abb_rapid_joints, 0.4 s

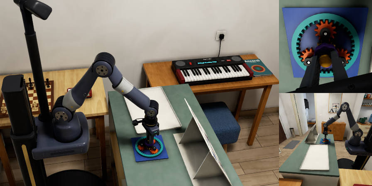R joints 17 42 89 0 49 -32, 497 -134 72, 0 0 -100, -26 97 0, 23. Torso joints 509. Base. Camera 140 -1382 1378, 18 77 -61, 98 -21 3
MoveAbsJ [17.2,41.6,88.8,0.3,49.4,-32.3], vmax, fine, tool0;
g_MoveTo 23.2;
Set_torso [509.4];
Set_base [0.0,0.0,0.0];

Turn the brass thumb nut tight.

MoveAbsJ [17.2,41.7,88.6,0.4,49.7,16.3], vmax, fine, tool0;
g_MoveTo 0.0;
Set_base [0.1,0.2,0.0];
